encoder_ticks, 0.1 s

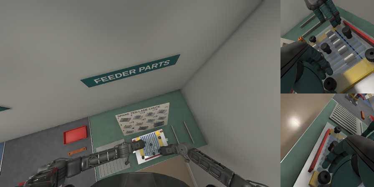R joints -27 49 -43 100 68 -36 -95, 72 -199 60, 1 0 -100, -25 97 0, 32, tips 15 23 124, 23 70 125, 6 70 125, -10 40 64. L joints -3 34 -77 97 2 -27 3, 110 6 60, -1 1 -100, -25 97 1, 31, tips 15 -24 124, 24 -69 125, 6 -70 125, -10 -40 63. Torso joints 734. Base. Head 0 69. Camera 216 0 992, 36 0 -93, 0 -100 0
1738,2605,1559,3191,2822,1635,965,32,15,23,124,23,70,125,6,70,125,-10,40,64,2010,2429,1172,3150,2076,1742,2085,31,15,-24,124,24,-69,125,6,-70,125,-10,-40,63,734,0,0,2048,2048,2831

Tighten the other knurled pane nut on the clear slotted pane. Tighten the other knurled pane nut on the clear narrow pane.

1841,2596,1483,3178,2789,1475,854,32,15,23,124,23,70,125,6,70,125,-10,41,65,1833,2374,1324,3147,1751,1718,2399,31,15,-23,124,23,-69,125,6,-70,125,-10,-40,66,734,0,0,2048,2049,2829
